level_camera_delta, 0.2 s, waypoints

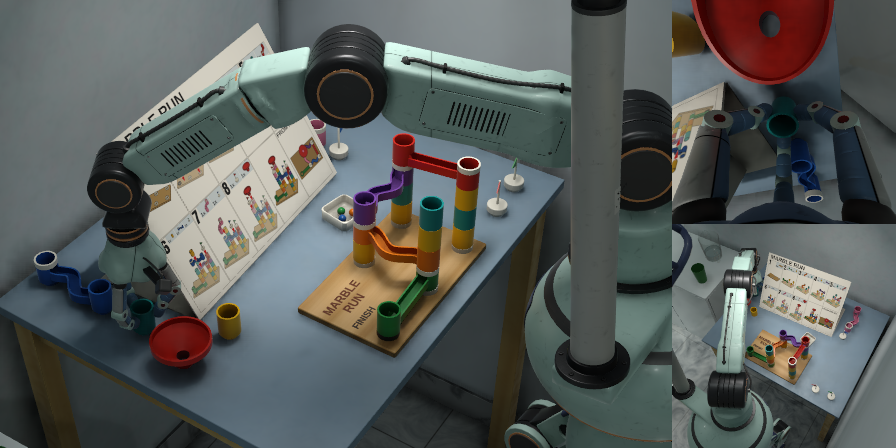R -299 1157 1166, 0 100 -1, -99 0 -13, 27, tips 0 -23 145, 18 11 145, -18 10 145. Base. Camera 1202, -1 65 76, 100 1 0

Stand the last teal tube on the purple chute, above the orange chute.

R501474500500499500485t500529484i467481475m534481475 B500500500
